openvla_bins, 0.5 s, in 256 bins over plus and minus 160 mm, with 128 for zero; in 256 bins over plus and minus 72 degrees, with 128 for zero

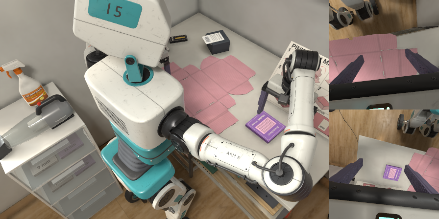R 378 39 880, 9 61 78, -69 -53 50, 128. L -19 -189 1393, 12 65 75, -56 -58 59, 128. Base. Camera 1081, -9 -61 -78

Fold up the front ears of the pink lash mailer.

128 128 128 128 128 128 255 116 131 133 131 128 128 255 128 128 128
